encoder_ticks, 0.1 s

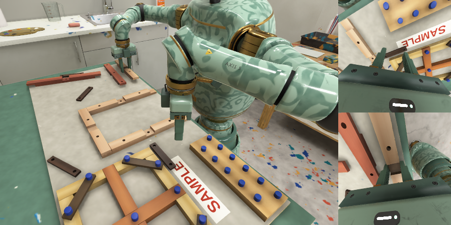R joints 98 67 -89 129 -128 108 108, 406 -278 29, 0 0 -100, -99 -17 0, 29. L joints 115 77 -91 131 140 -119 72, 382 321 110, 0 0 -100, 40 92 0, 46. Torso joints 240. Base. Camera 555 671 454, -31 -74 -60, -93 37 1
3161,2811,1034,3516,592,3273,3275,29,3358,2920,1014,3541,3643,691,2871,46,240,0,0,2048

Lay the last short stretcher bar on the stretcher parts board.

3202,2802,1056,3522,617,3325,3263,0,3357,2920,1014,3541,3643,691,2871,46,240,0,0,2048
